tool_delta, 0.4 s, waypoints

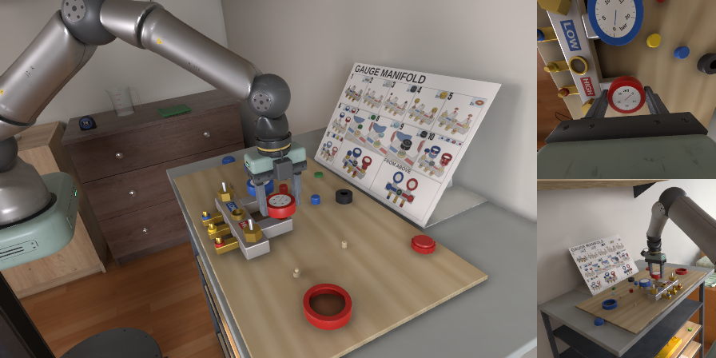R -16 366 583, 0 100 0, 92 0 38, 63. Camera 439, -5 46 88, 99 11 0

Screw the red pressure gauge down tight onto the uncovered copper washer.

R499500499500500600490
